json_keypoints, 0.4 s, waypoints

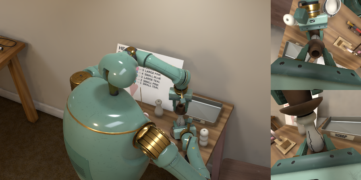R 473 -8 792, 51 81 -29, 84 -54 0, 49. L 466 -15 909, 0 0 -100, -61 79 0, 48. Base. Camera -534 -963 2290, 45 59 -67, 75 -65 -7
{"right": {"points": [411.5, -105.2, 826.6, 444.0, 10.4, 792.4, 502.4, -26.7, 792.1]}, "left": {"points": [465.9, -15.8, 1028.6, 445.4, 11.6, 908.7, 486.6, -42.2, 908.5]}, "base": [0.0, 0.0, 0.000]}

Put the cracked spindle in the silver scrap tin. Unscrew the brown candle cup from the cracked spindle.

{"right": {"points": [411.5, -105.7, 824.7, 448.1, 7.2, 790.0, 498.3, -24.8, 789.8]}, "left": {"points": [465.3, -16.2, 1027.9, 473.9, 17.1, 908.1, 457.0, -48.5, 907.8]}, "base": [0.3, -0.2, -0.001]}
